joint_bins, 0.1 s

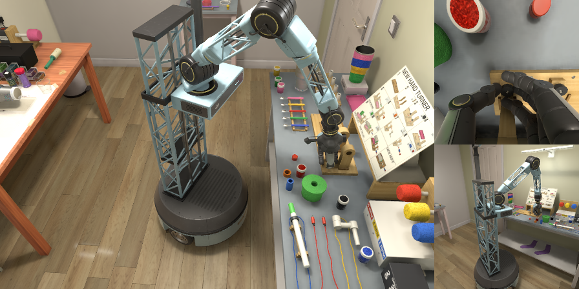R joints 19 43 23 114 -36 19 -80, 698 9 50, 16 6 -99, -35 94 0, 21, tips 0 -22 175, 30 -2 172, 0 23 179, -30 0 172. Torso joints 531. Base. Camera 743 -1064 1132, -35 62 -70, 88 47 -3

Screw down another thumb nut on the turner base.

128 128 128 128 128 128 128 37 128 128 128 128 129 128 128 128 128 128 128 128 128 128 128 128
